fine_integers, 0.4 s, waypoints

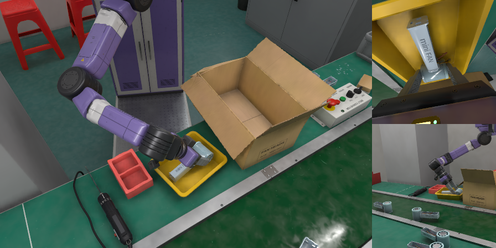R 770 168 49, -36 48 -80, -82 -57 2, 67. Camera 1284 59 802, -65 9 -75, 13 99 0
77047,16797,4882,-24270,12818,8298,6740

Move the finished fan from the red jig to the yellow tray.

77058,16828,4852,-24279,12826,8282,8240
